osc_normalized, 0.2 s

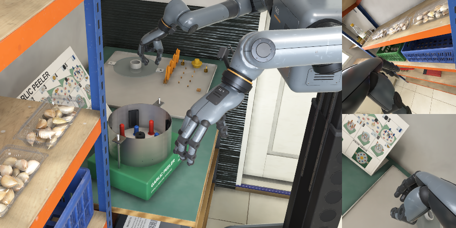R 483 -369 183, -7 4 -100, 96 -27 -8, 24, tips 17 26 124, 25 67 125, 6 67 125, -13 40 66. L 427 430 385, 0 -1 -100, -87 -50 1, 96, tips 17 13 122, 29 -106 123, 6 -107 125, -18 -107 121. Base. Camera 593 1201 958, -10 -83 -54, -99 10 3

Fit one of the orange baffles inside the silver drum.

[-0.166, -0.293, -0.079, -0.020, -0.045, -0.033, 0.50, 0.000, 0.000, 0.000, 0.000, 0.000, 0.000, 0.000, 0.000, 0.000, 0.000, 0.000, 0.000, 0.000, 0.000, 0.000, 0.000, 0.000, 0.000, -1.00, 0.000, 0.000, 0.000, 0.000, 0.000, 0.000, 0.000, 0.000, 0.000, 0.000, 0.000, 0.000, 0.000, 0.000, 0.000]
